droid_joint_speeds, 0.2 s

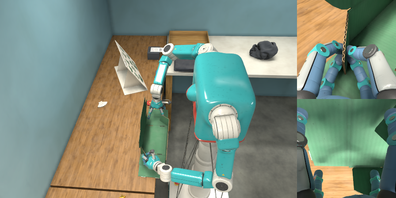R joints 53 52 -88 110 58 -66 33, 340 -232 863, 0 0 -100, 73 68 0, 126, tips 0 -73 123, 72 0 124, 0 73 123, -73 0 123. L joints -11 12 -15 94 78 -37 53, 390 129 861, 61 -71 -34, -43 -66 62, 0, tips 0 5 121, 9 0 121, 0 -8 122, -7 0 123. Torso joints 594. Base. Camera 249 984 2102, 9 -74 -67, -100 -8 -4

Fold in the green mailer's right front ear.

[0.05, -0.33, 0.04, -0.10, -0.02, -0.17, 0.18, 0.00, 0.000, 0.000, 0.000, 0.001, 0.000, -0.005, 0.000, 0.000, 0.000, 0.000, 0.000, 0.000, 0.00, 0.00, 0.00, 0.00, 0.00, 0.00, 0.00, 1.00, 0.000, 0.000, 0.000, 0.000, 0.000, 0.000, 0.000, 0.000, 0.000, 0.000, 0.000, 0.000, 0.000, 0.000, 0.000, 0.00]
